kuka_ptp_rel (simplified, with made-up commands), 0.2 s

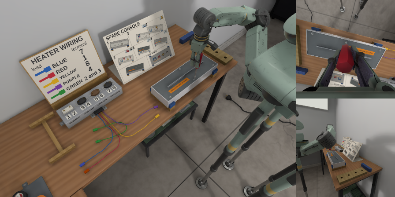R joints 46 109 -55 125 -52 107 -114, 501 113 220, -3 -3 -100, -40 91 -2, 28. Torso joints 619. Base. Camera -41 705 960, 51 -28 -81, -51 -86 -2

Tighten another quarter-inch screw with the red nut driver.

PTP_REL {A1 -0.87, A2 -0.25, A3 0.12, A4 0.35, A5 -0.52, A6 0.49, A7 -15.60}
GRIP(0.0)
